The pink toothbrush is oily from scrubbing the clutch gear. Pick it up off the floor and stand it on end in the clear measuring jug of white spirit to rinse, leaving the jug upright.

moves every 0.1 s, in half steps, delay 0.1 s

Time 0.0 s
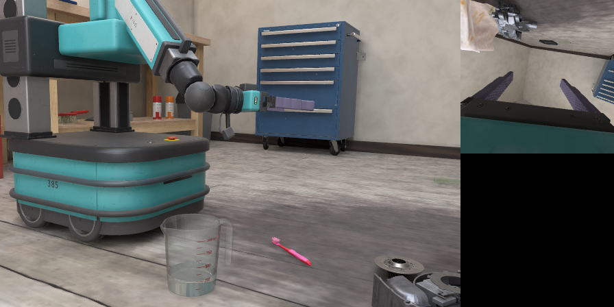C507 R544501527591507542458505591128e469480513

hold
R501512496494498502500
R504528491487492506493
R504546484480488510500
R505558480472486512493
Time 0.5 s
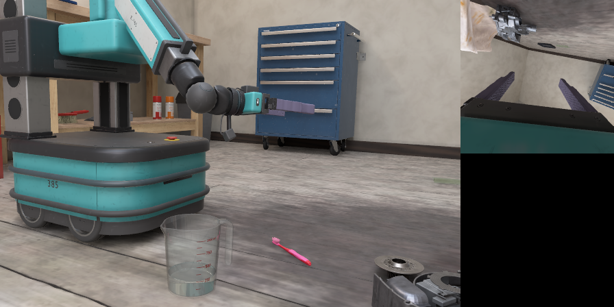C507 R545505526589512544455509589121e470481511

R506566478468484513500
R506568478468484513491
R505566478468484513500
R505566478467484515490
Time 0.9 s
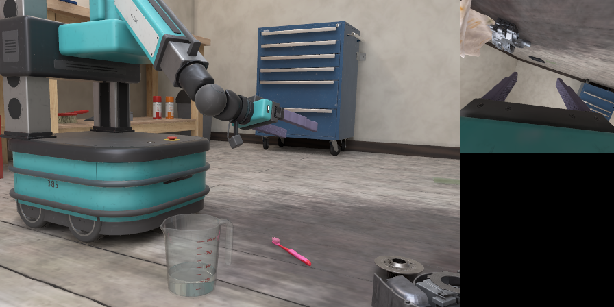C507 R546518521582529549444523579105e475482503

R505566478467482515500
R504566476466482513490
R504566476468484513500
R504564476469484515491
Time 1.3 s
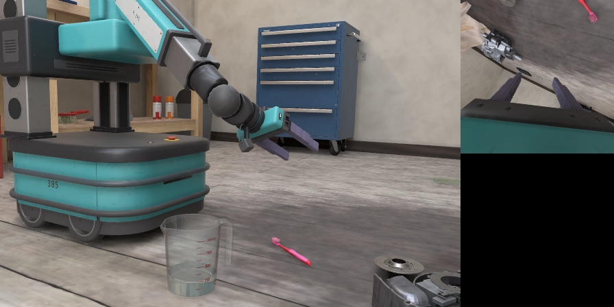C507 R547532516572548550432535564085e483483498

R504564476467484515500
R504562476466484513492
R504562476468484513500
R502560477468484513495
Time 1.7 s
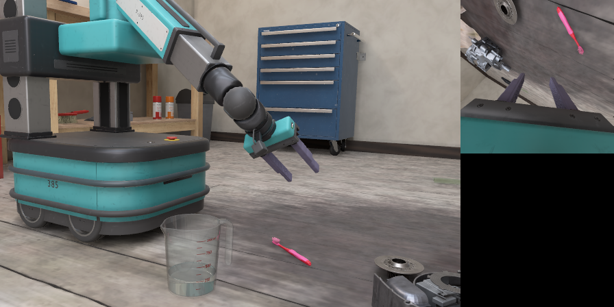C507 R548545512561566545422541547068e490485496

R502558477466484513500
R502558477467482515497
R502556477467482515500
R502554477468484513500
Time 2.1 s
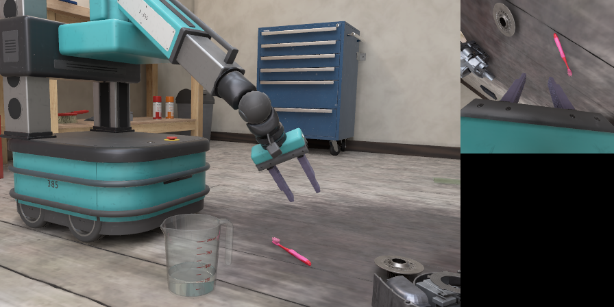C507 R548558507548580534413541526060e498487497

R502554477468484513500
R502552477466484513500
R500550477466484513500
R501548479466484513500
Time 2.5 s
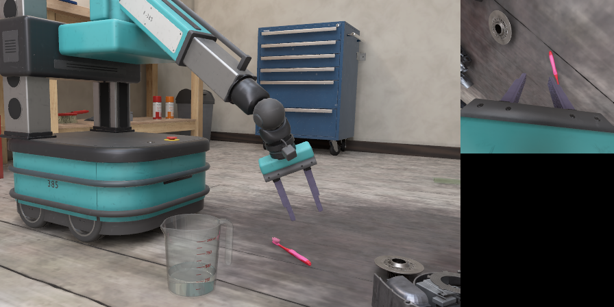C507 R549569502538591519407537506060e506491501

R501548479469484515500
R501546479469484515500
R501544481468482513500
R501540481466482513500
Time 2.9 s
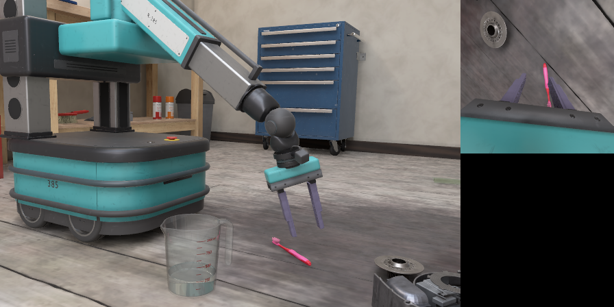C507 R549579497527596501405527487060e513496507

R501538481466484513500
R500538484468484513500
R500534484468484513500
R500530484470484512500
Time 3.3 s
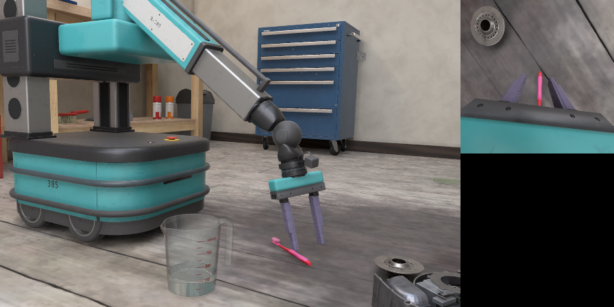C507 R549587494519596482405513470060e518503516

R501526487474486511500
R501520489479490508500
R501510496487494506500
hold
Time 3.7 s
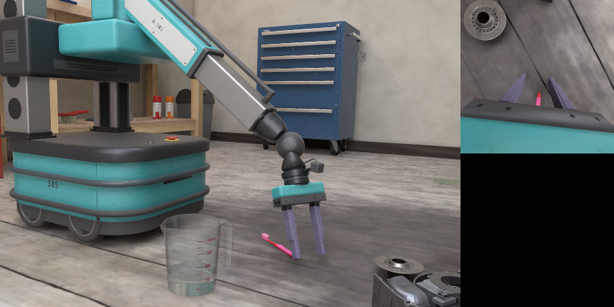C507 R549592491515593467408501461060e522510523

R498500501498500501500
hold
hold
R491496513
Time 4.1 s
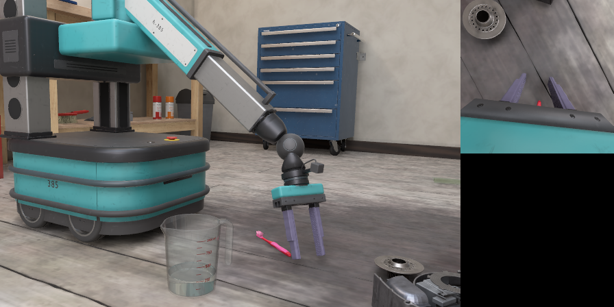C507 R549592491515593465408500461060e522511524

R478492527502500501500
R469492539505500503500
R467496546507500502500
R466502544507498502500
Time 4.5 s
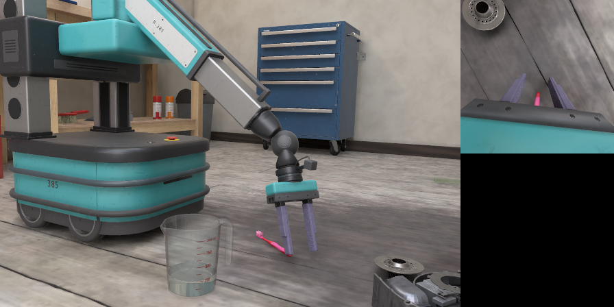C507 R545591497514593467408500460060e519509528

R470508537505498503484
R482514525502500501500
R490516515
hold
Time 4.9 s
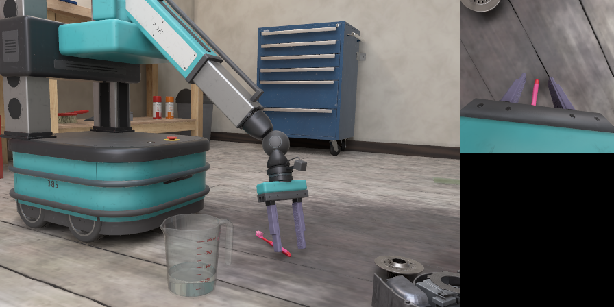C507 R539592504513594470408500460060e514509533

hold
R500500500
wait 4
R501502502500500500483
R499504504
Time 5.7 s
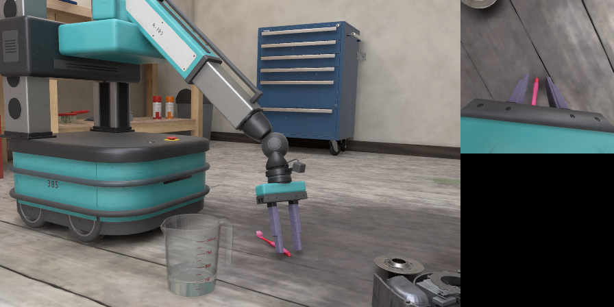C507 R539593504513595470408500460044e513510533

R499506504
R498506507
R499508504
R500508500
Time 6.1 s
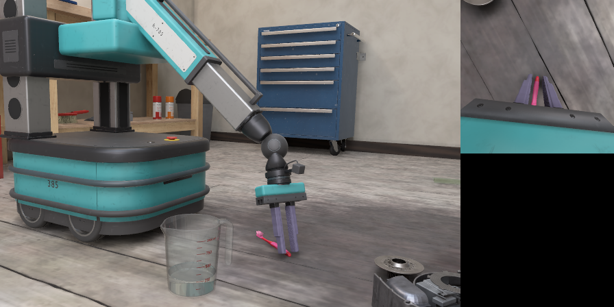C507 R539595506513595470408500460027e513511534

R501510496
R503508495
R500500500
hold
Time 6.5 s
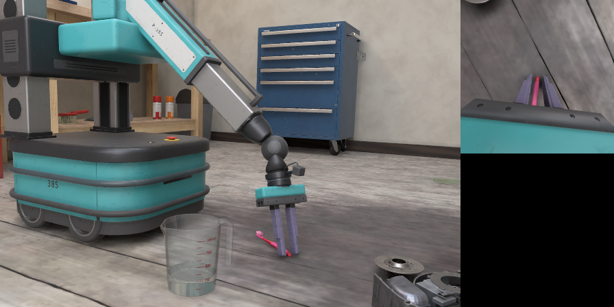C507 R539596505513595470408500460027e513512534

hold
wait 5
R500498500
hold
hold
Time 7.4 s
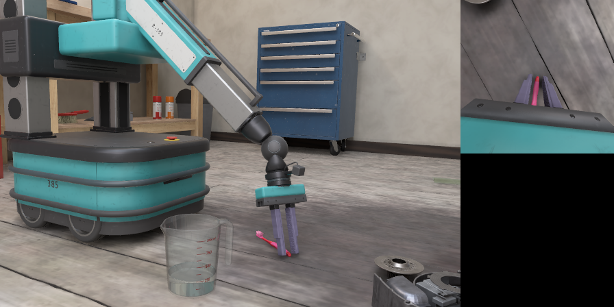C507 R539595505513595470408500460027e513512534

hold
R500500500502500499497
R500500500502500499496
R500500500500500500500
hold
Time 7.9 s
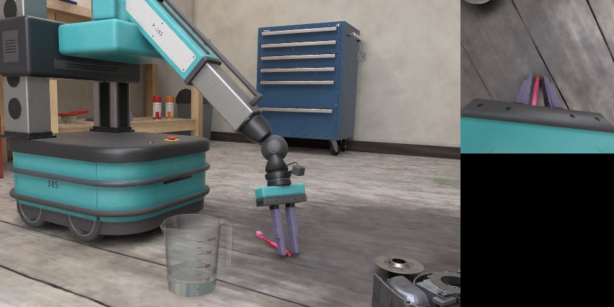C507 R539595505513595471408500460026e513512533

R500500500500500500497
hold
R500500500500500500497
hold
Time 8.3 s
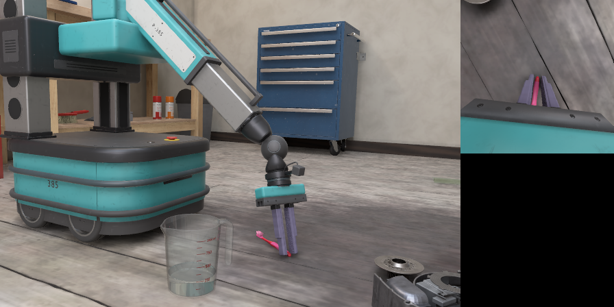C507 R539595505513595471408500460017e513512534

R500500500500500500497
hold
R500500500500500500497
hold
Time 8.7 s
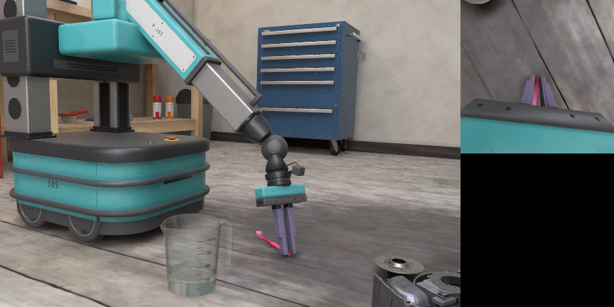C507 R539595505513595471408500460012e513512534

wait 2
R502488499
R504468499
R510442499
R513420501
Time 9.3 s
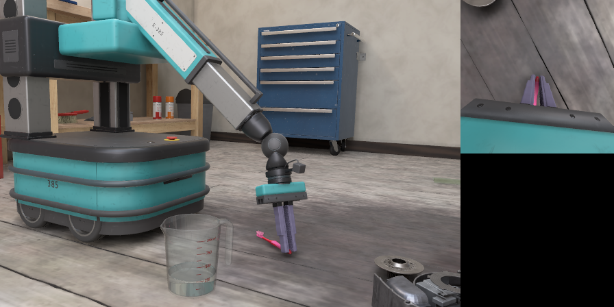C507 R539593505513595470408500460012e513509534

R513404509
R509394518498500501500
R500390516
R487390499498502499500
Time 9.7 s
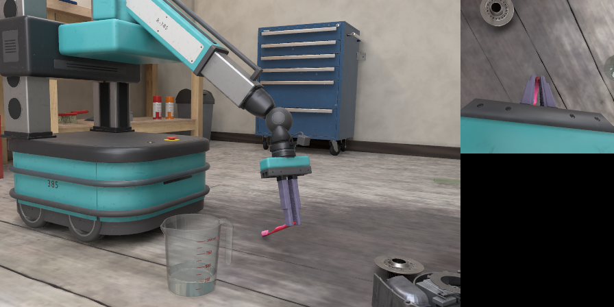C507 R542574507513595470408500460012e514492536

R473394476498508499500
R461404454498516499500
R455412440496522499500
R450418428492526500500
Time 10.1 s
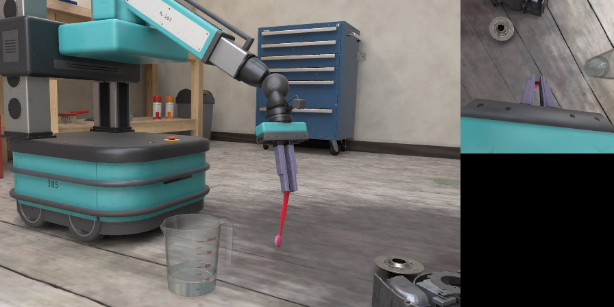C507 R537552503512594468406500465012e509473535

R446422428484530502500
R440428429478532504500
R439434433474530505500
R438438438472530505500
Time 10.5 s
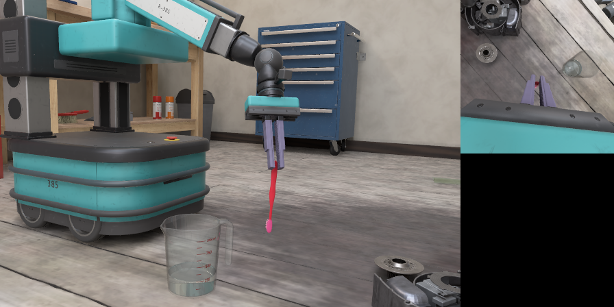C507 R526535489504591458401497485012e503461529

R439442442469528508500
R437446442470528510500
R435450441470526512500
R431452435469524515500
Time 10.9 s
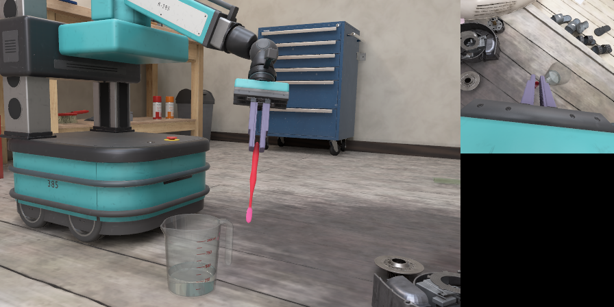C507 R513523476489580441401492507012e500456529

R430456430471522514500
R430464423476518512500
R439476427484512508500
R454488438489506505500
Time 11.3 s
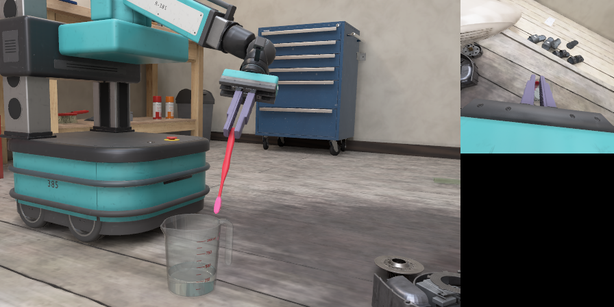C507 R498514462473566430404486524012e498457523

R472496458495502503500
R487500481
hold
hold
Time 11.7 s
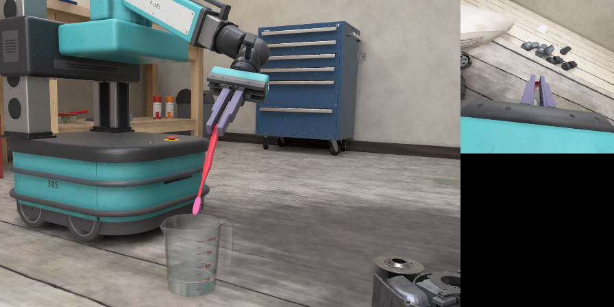C507 R491512452469562428405485528012e495458517

hold
hold
R487502499507502494500
R474506496516502490500
R466510488523502484500
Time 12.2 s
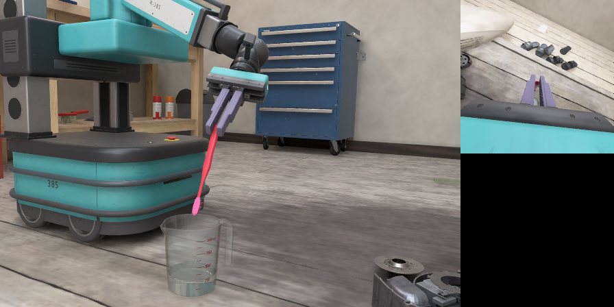C507 R490513452469563429405485528012e494458516

R463516479526502481500
R463524469530504480500
R464534466530504480500
R466552466530502480500
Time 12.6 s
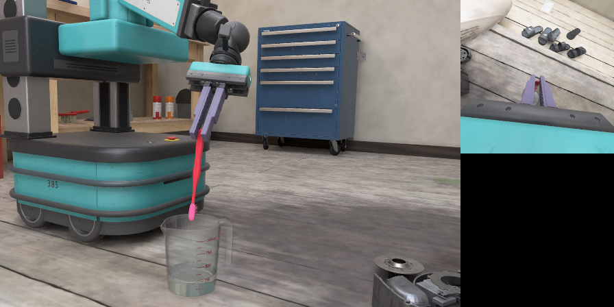C507 R483516448477579443404492528012e483452505

R467570469528502480500
R478588479517502487500
R490596492507500494500
R496596501502500499500
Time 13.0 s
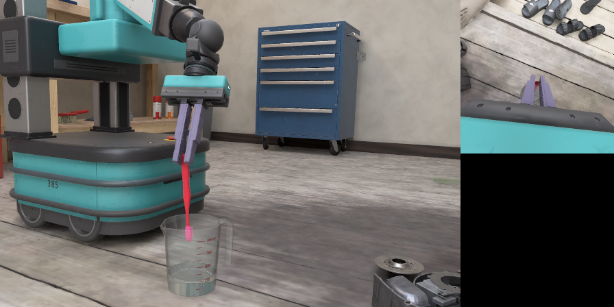C507 R477530442488590458404500529012e473457490

R499586502
R501568502
R500552500
R500538500
